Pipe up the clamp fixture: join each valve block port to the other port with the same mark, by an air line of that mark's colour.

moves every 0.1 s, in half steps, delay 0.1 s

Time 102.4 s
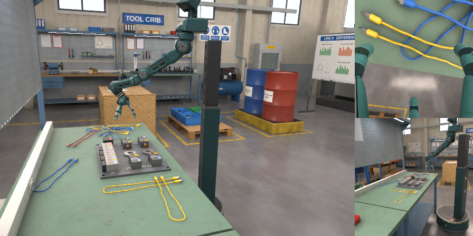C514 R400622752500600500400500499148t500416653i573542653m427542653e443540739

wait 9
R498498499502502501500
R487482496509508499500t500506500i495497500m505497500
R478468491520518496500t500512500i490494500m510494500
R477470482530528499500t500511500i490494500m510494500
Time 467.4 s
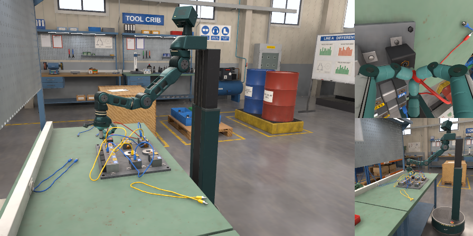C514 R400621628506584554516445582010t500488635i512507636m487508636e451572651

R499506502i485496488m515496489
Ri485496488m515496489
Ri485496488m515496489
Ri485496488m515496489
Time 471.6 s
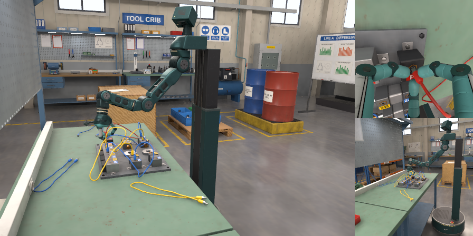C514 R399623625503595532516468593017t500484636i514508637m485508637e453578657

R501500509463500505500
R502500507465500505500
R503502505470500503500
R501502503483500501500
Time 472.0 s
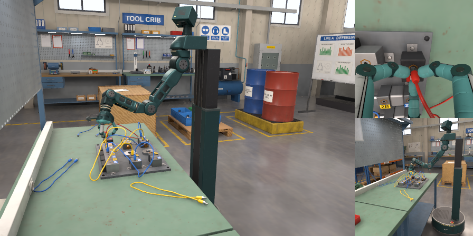C514 R400623626500600505517495598017t500484636i514508637m486508637e457587667

hold
R498500499500500500500
hold
hold
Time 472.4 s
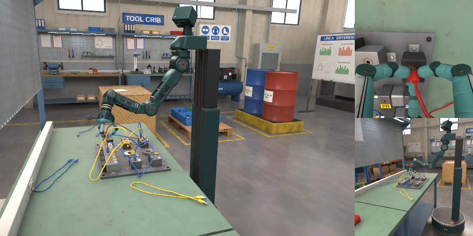C514 R400623626500600500517500599017t500484636i514508637m486508637e458588670

Rt500501500i498499500m501499500
Rt500505500i495497500m505497500
hold
Rt500505500i495497499m505497499
Rt500501499i497498498m503499498
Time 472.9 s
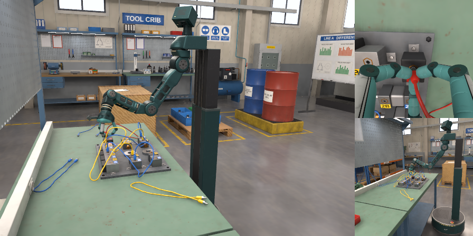C514 R400623626500600500517500599010t500488637i511507638m488507638e458588670

Rt500508494i487493490m513493490
Rt500514488i479488480m521488480
Rt500518485i475486474m525486474
hold
hold
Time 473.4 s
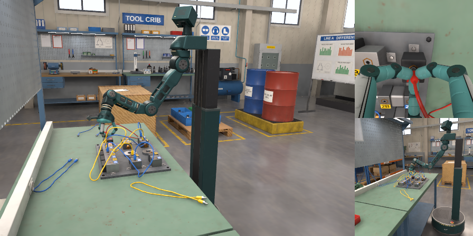C514 R399623626500600500517500599007t500489636i510506637m489506637e458588670

hold
R502504501
R502510501501500498500
R502516501
R504522501501500496500
R504526501
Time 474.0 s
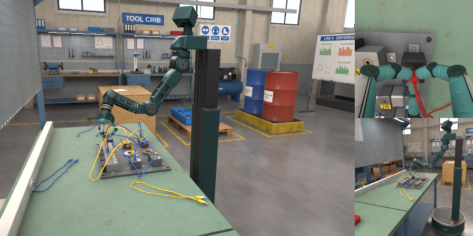C514 R400623626500600500517500599007t500489636i510506637m489506636e458588670

R504530501
R506534502504500495500
R505534504
R505536504
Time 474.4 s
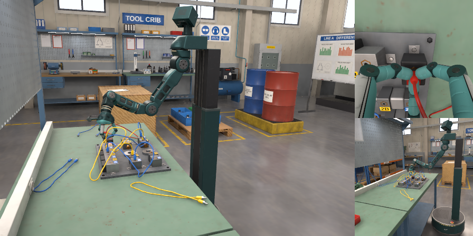C514 R399625626500600500517500599008t500489635i511506636m489506636e458588670

hold
R505524504501500496500
R503510503501500498500
R503506503500500500500
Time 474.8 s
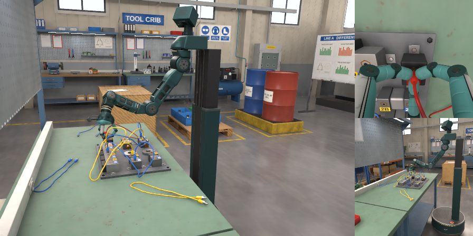C514 R399625626500600500517500599008t500489635i511506636m489506636e458588670

R501506503
hold
hold
R500500500500500500500
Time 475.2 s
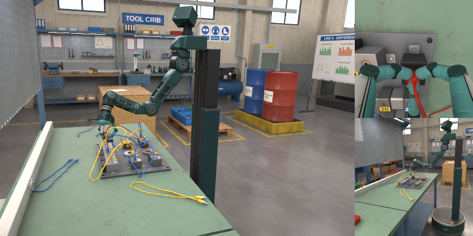C514 R399625626500600500517500599008t500489636i511506636m489506636e459588670

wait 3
Rt500514489i481489482m520489482
Rt500505497i492496495m508496495
Rt500499500i500500501m500500501
Rt500498500i501501500m499501500
Rt500498500i502501500m498501500
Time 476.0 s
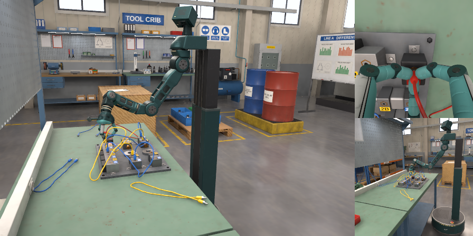C514 R399625626500600500517500599009t500488636i511506637m488507637e459588670

Rt500498499i502501499m498501499
Rt500494500i505503500m495503500
Rt500493500i506503500m495503500
Rt500495501
Ri502501500
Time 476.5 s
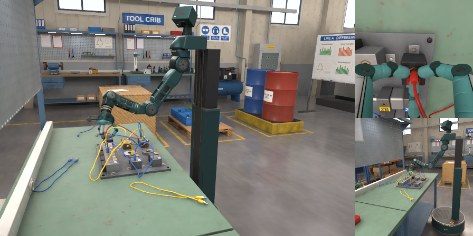C514 R399625626500600500517500599020t500481636i516509636m484509636e459589670

R500496500
R500470500
R502440501501500503500
R502408507504498508500
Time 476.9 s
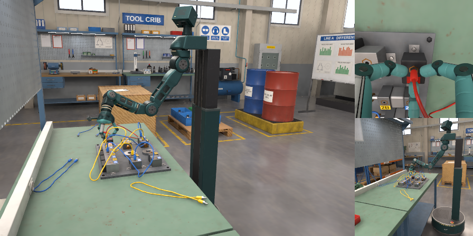C514 R400622626500600500517500599025t500479637i518510637m482510636e458588670

R498392518504498512500
R492402550506498519500
R486426586508496521500
R483456610510496522500
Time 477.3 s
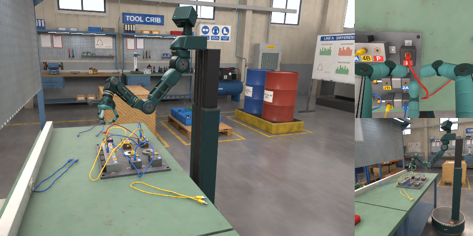C514 R398601631490599503515499599025t500479637i518510637m482510636e454585669

R480482620511498523500
R479496622511498525500
R479502622511496525500
R479504622511496523500
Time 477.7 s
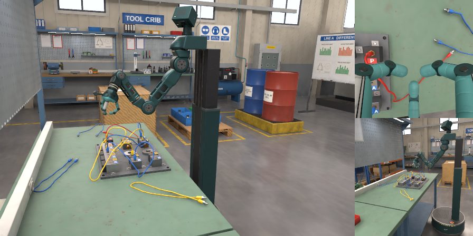C514 R393595656471595508514495599025t500479637i518510637m482510636e455588680

R477504621513496519500
R477512621513496517500
R477530615515494513500
R482560593518490508500
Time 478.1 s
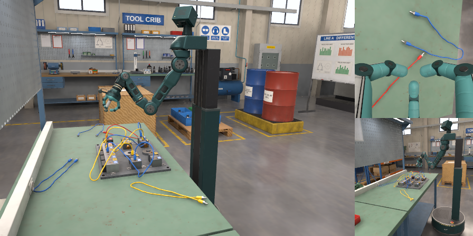C514 R388596683456589515511489599025t500479637i518510637m482510636e459592692

R488590568520486504500
R495612534516488501500
R499618508513490500500
R501598496509494499500
